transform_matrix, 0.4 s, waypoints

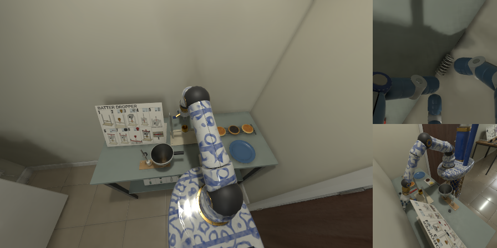R 698 9 47, 41 -3 -91, 91 -10 41, 31, tips 0 -3 133, 29 17 146, -30 17 147. Base. Camera 14 135 805, 61 -13 -78, -21 -98 0
matrix: 0.105 0.906 0.410 0.698 0.994 -0.100 -0.033 0.009 0.011 0.411 -0.912 0.047; gripper: 0.031; thumb: 0.000 -0.003 0.133; index: 0.029 0.017 0.146; middle: -0.030 0.017 0.147
base: 0.000 0.000 0.000

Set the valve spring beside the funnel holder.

matrix: 0.096 0.908 0.408 0.710 0.995 -0.092 -0.030 0.009 0.010 0.409 -0.912 0.024; gripper: 0.033; thumb: 0.000 0.007 0.128; index: 0.029 0.017 0.147
